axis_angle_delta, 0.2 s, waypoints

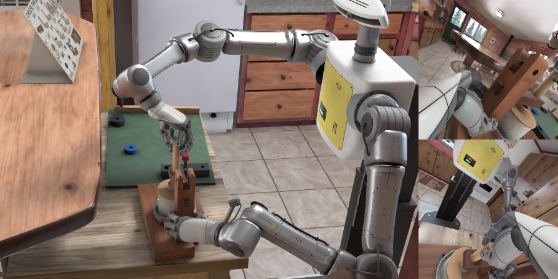R 609 61 267, -4 9 -100, -90 43 8, 10, tips 17 38 133, 25 61 134, 5 68 134, -11 47 60. L 602 195 127, 5 -92 -40, -100 -4 -2, 42, tips 14 -22 134, 26 -80 135, 7 -80 136, -12 -80 132. Base. Camera 812 1472 1163, -18 -84 -52, -98 18 5

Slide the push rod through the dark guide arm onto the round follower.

right position: 0.0 0.1 -0.6; gripper: 0.0; thumb: -0.2 1.7 -0.6; index: 0.0 -0.1 0.0; middle: 0.1 -1.5 -0.7; ring: 0.0 0.0 0.0
left position: -0.1 0.0 -0.2; rotation: 0.46 0.82 -0.35 0.3; gripper: 2.7; thumb: 0.3 -3.3 -1.0; index: -0.3 2.1 -0.5; middle: -0.1 1.2 -0.3; ring: 0.0 0.5 -0.1
base: 0.0 0.0 0.0
